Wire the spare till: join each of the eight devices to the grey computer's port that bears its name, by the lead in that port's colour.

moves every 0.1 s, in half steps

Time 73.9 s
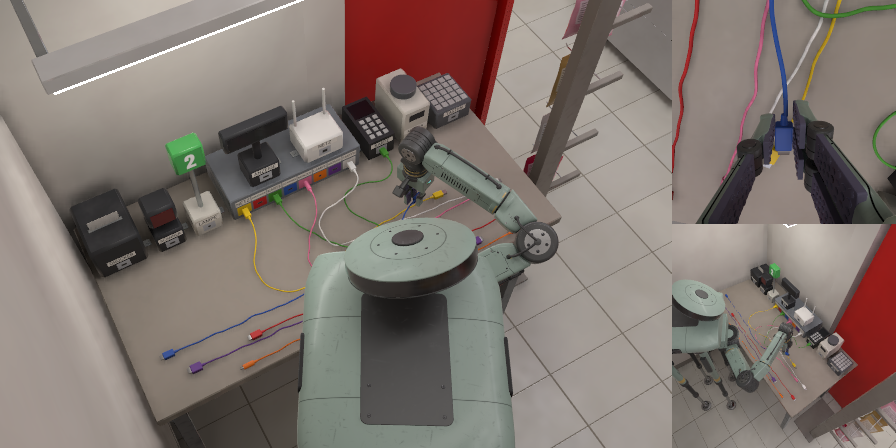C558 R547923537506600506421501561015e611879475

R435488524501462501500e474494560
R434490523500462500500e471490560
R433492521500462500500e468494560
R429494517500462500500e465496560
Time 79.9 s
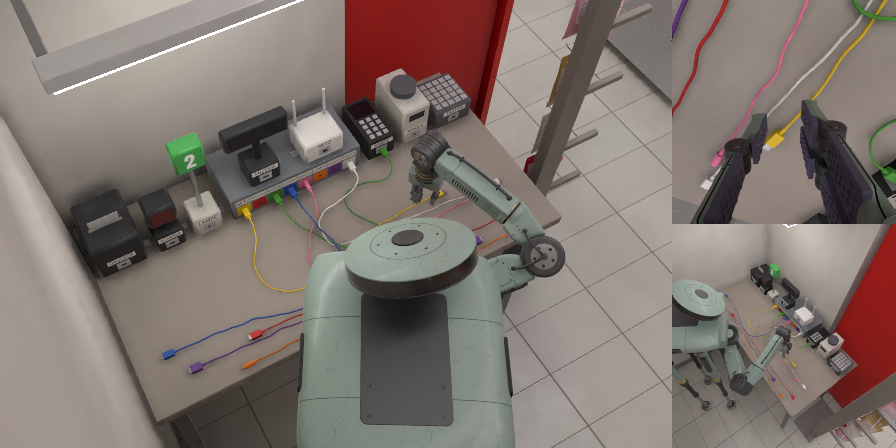C558 R559920536506599513412499547030e615882464

R619504505502534496500e514514438
R620504503502534496500e509510445
R616504504503532497500e506510454
R619506505503534497500e504508458
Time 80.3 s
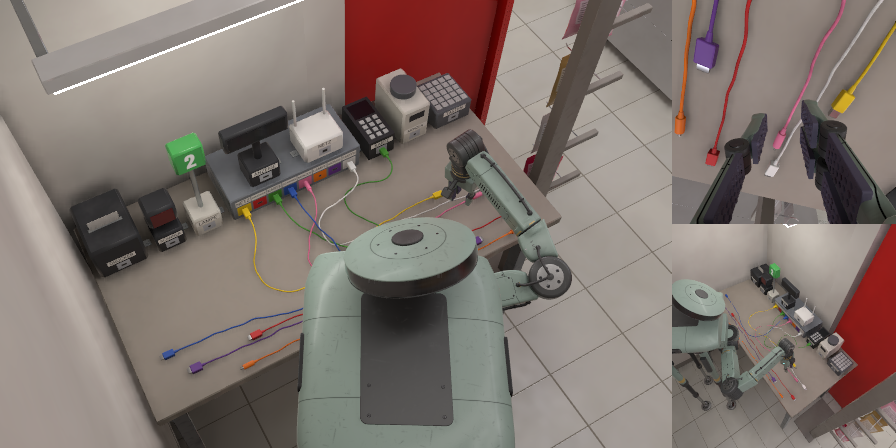C558 R583921537511599512425500567030e617885452

R616508504503532497500e501504466
R612510506502530496500
R604516507502530496500
R595520505500528497500
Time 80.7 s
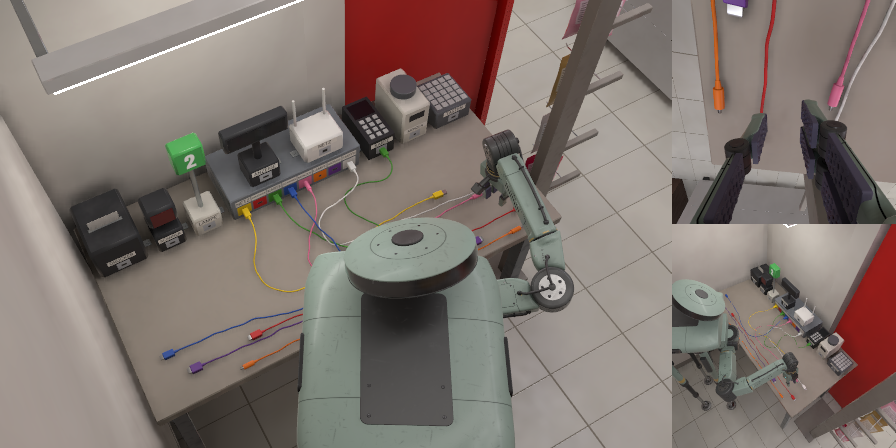C558 R607924538515598510442500582030e618887446

R578524504500522497500
R564522504500518497500e502506496
R535514503501510499500
R513504502501504499500
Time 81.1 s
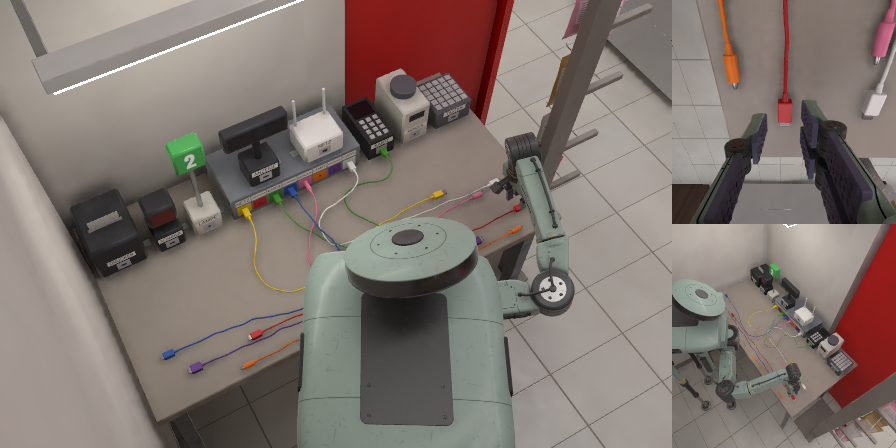C558 R620928538516598508453500588030e618889446

hold
hold
hold
R500512500500500500496
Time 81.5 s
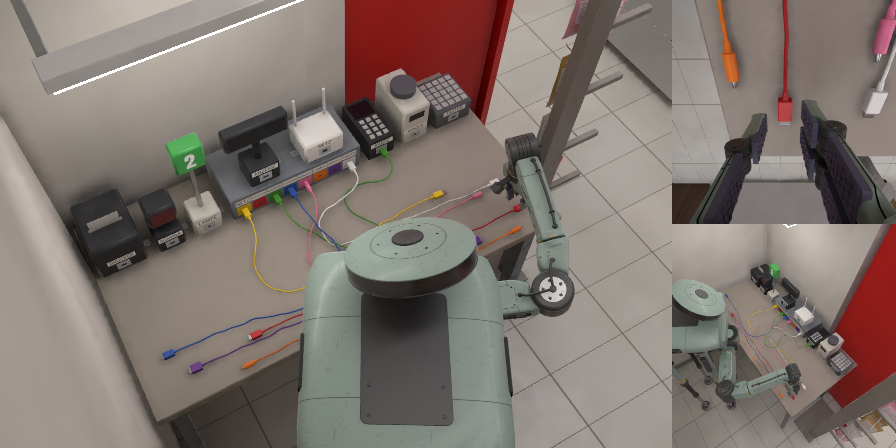C558 R620928538517598508453500589030e618889446

R499526501
R500538503
R499540501
R499538499
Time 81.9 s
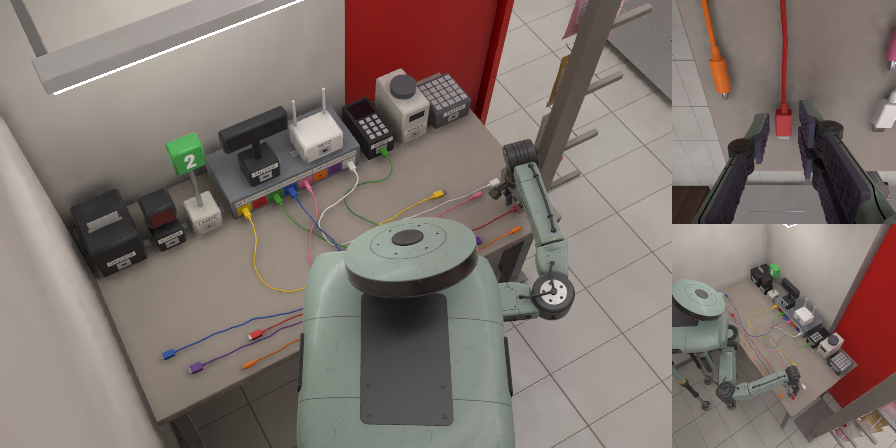C558 R620936539517598508454501589026e619892446

R499528499501500499473
R500516500
R501504501500500500500
R501500501e499492501
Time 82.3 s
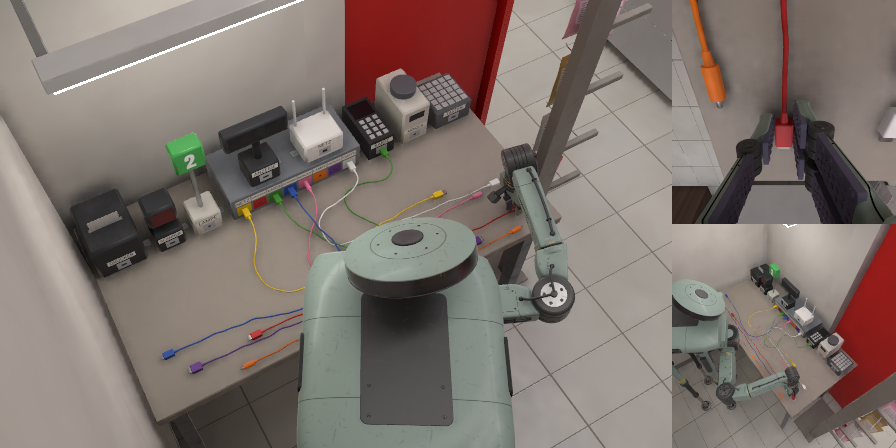C558 R620938539517598509453500588016e619895445

R501500501
hold
R500496500
R500478500
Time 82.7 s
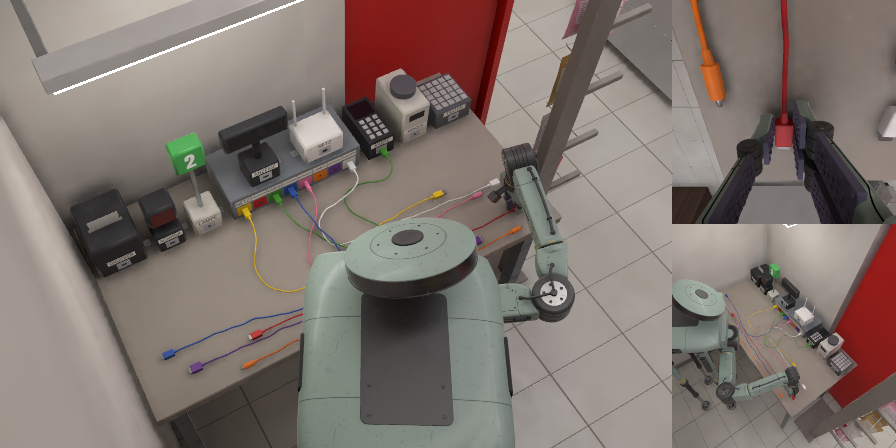C558 R620938539517598509453500589015e619894445

R496456501500498500500
R477440508500490500500
R453438517500480500500
R430456527500470500500e495474530
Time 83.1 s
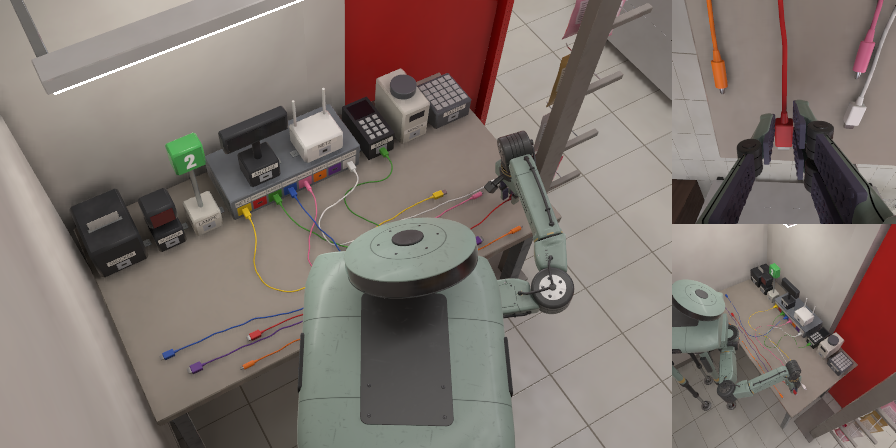C558 R613926541516598510445500584015e618889447

R417478531500464500500e494482535
R408488533500462500500e496490539
R410490532500462500500e495496545
R410488532499460501500e495496548
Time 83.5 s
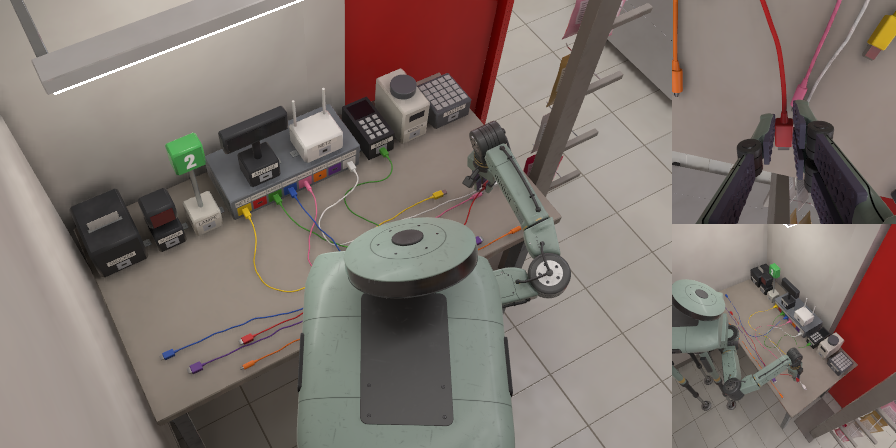C558 R595923547513598514425501566015e617886456

R410490532500460503500e492496551
R410490532501462501500
R407490532500462500500
R403490527500460500500
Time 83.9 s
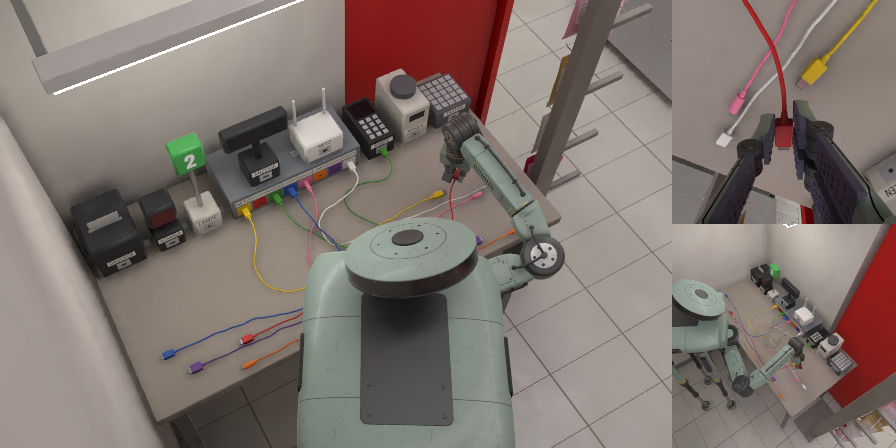C558 R576921554509598517409501542015e615885467

R396490523500460500500e482492557
R389494513501462501500e476490560
R387496504500466500500e477490557
R383498497500468503500e474490557
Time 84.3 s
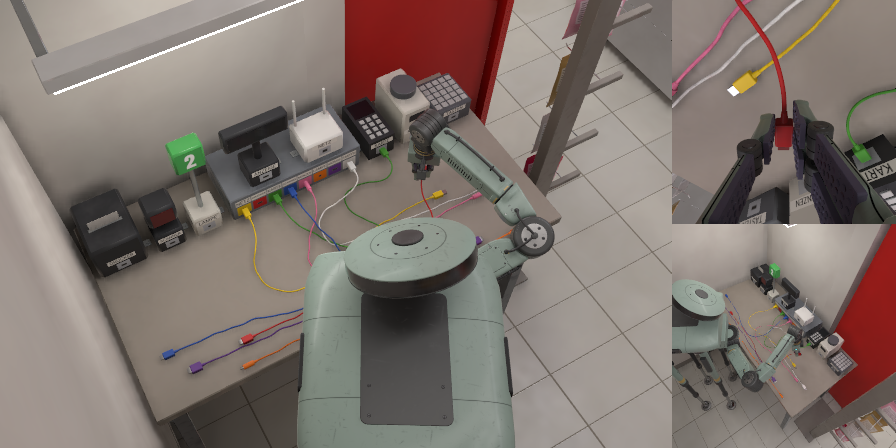C558 R553920556504598519401501517015e611884480

R386500489500474503500e471488554
R386502480500476503500e468488554
R391506473500480500500e467488553
R391506467500482500500e463486554
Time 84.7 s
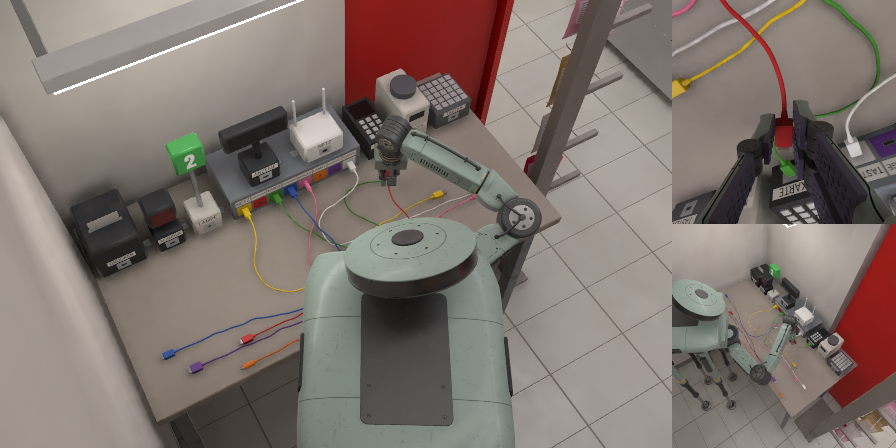C558 R529921551501598519400501501015e604881491

R390508463500484500500e458484555
R392508463499484501500e453482555
R391510462499484501500e445480556
R390508463500484503500e438480557
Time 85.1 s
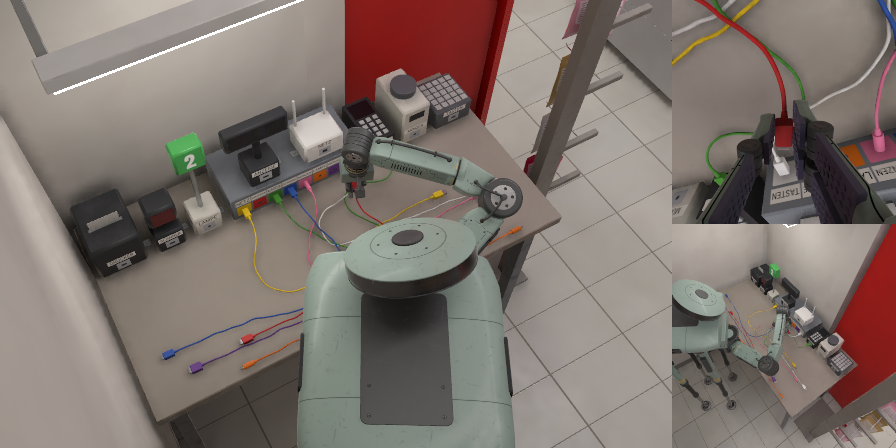C558 R506922544499598519401501489015e594876503

R390508463500484503500e431486561
R391508462499484501500e424510573
R391508462500484500500e415514573
R392508463500486500500e411500560
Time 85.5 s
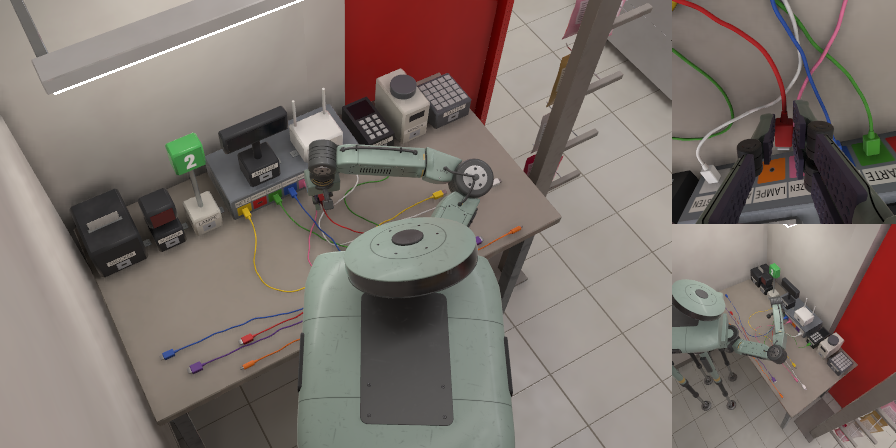C558 R484924536497598518402501478015e578876517

R391508462501484501500e406488549
R390508463500484503500e400506551
R395510469500484503500e398526551
R399520485499480501500
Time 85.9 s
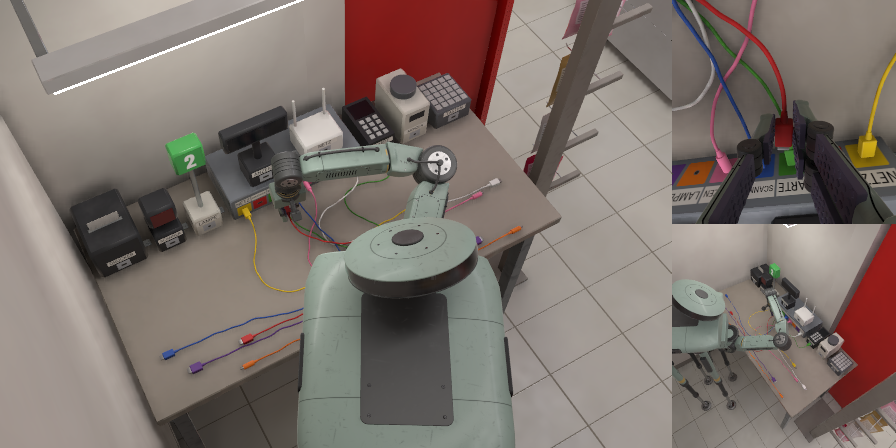C558 R461926529494598518406500467015e557877527

R414526504500476500500
R437530520501476501500
R462530530501480501500
R484518523
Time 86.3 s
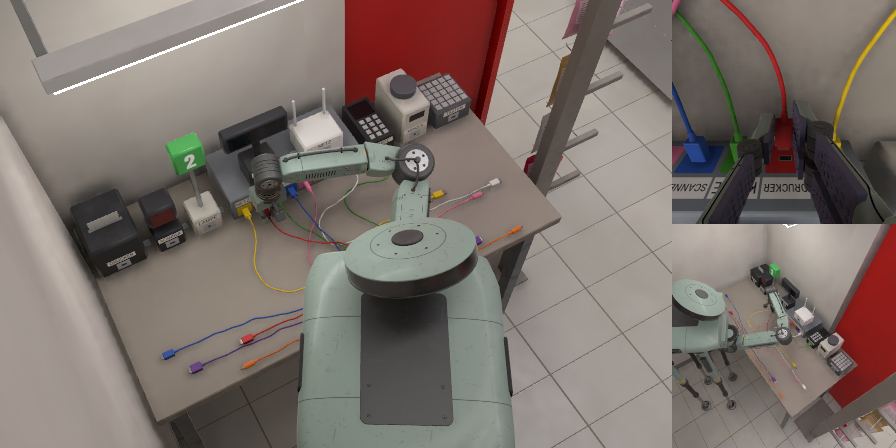C558 R450932533492598517412501453015e544882532

R495506513
R500500503501498501500
hold
hold
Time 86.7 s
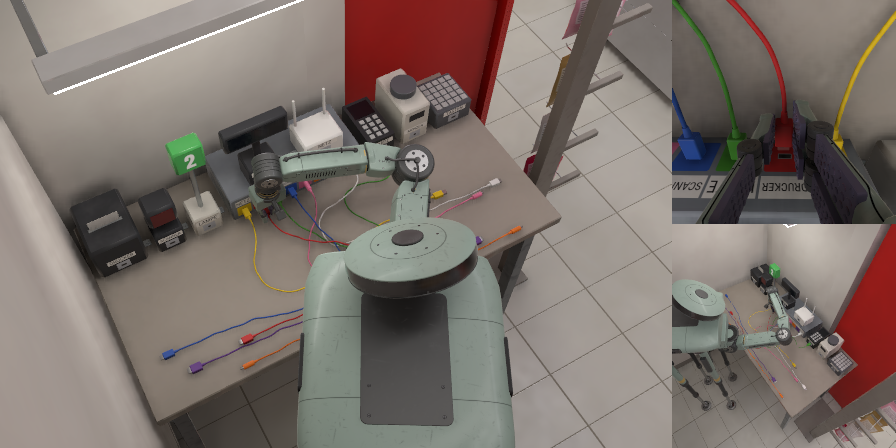C558 R449933533491598517412500452015e544883533

R495498507
R491496514500498500500
R488498519
R488500522500498500500
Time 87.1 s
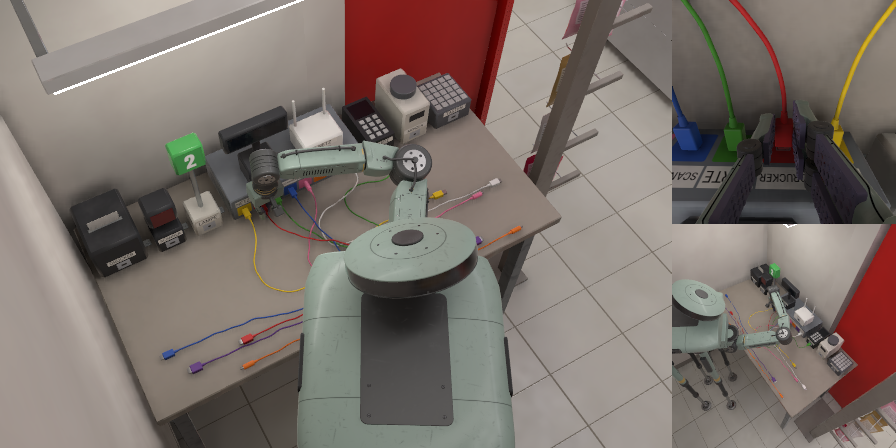C558 R448932536491598516413500451015e543883533

R491500522
R488500525
R489500521
R492500515e499494499
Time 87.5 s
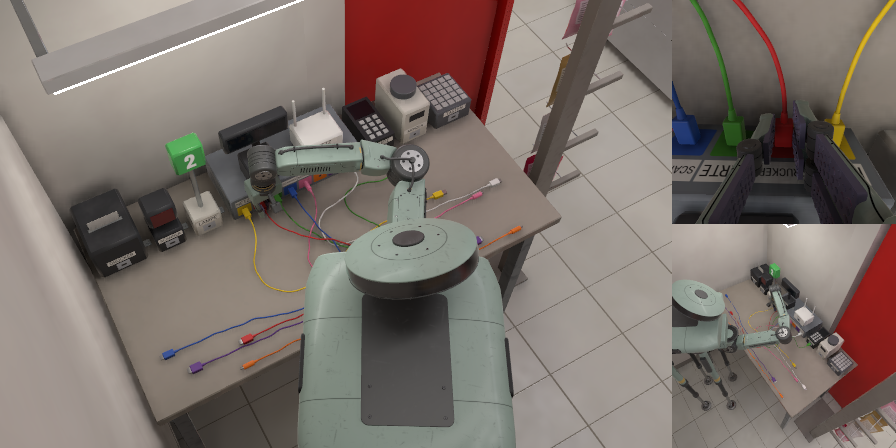C558 R447932537492599515413501450015e541884533

R498500507e507490496
R503500497
R504500496
hold
